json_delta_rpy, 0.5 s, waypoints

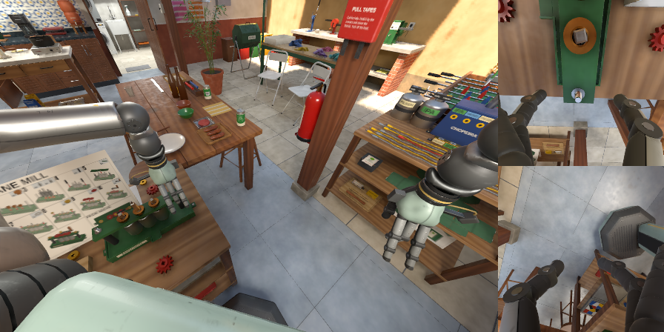R 415 -317 232, 1 0 -100, -99 17 0, 46, tips 0 -33 145, 23 100 131, 0 31 147, -23 101 131. L 439 387 152, 0 0 -100, 70 72 1, 94, tips 0 56 148, 23 -102 129, 0 -56 149, -23 -102 129. Base. Camera 133 18 676, 68 15 -72, 22 -98 0

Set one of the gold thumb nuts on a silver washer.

{"right": {"position": {"x": -0.2, "y": 0.1, "z": 0.1}, "thumb": {"thumb_x": 0.0, "thumb_y": -0.2, "thumb_z": 0.0}, "index": {"index_x": 0.0, "index_y": 2.6, "index_z": -2.6}, "middle": {"middle_x": 0.0, "middle_y": 0.1, "middle_z": -0.1}, "ring": {"ring_x": 0.0, "ring_y": 2.6, "ring_z": -2.5}}, "left": {"position": {"x": 0.5, "y": 0.6, "z": 8.0}, "rotation": {"roll": 0.0, "pitch": 0.3, "yaw": -0.2}, "grip": 1.00, "thumb": {"thumb_x": 0.0, "thumb_y": 18.5, "thumb_z": -2.9}, "index": {"index_x": 0.0, "index_y": 0.7, "index_z": 0.8}, "middle": {"middle_x": 0.0, "middle_y": -15.7, "middle_z": -2.1}, "ring": {"ring_x": 0.0, "ring_y": -0.2, "ring_z": -0.2}}}
